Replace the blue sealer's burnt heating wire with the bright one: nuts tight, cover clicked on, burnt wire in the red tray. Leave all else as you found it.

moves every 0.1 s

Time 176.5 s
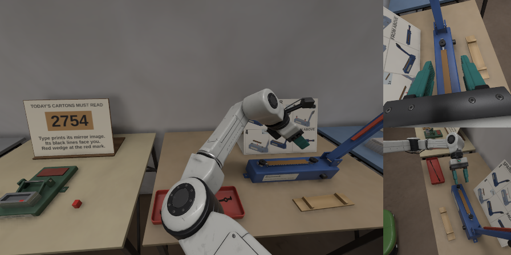C533 R597577340579562505506500400050e501570278

done
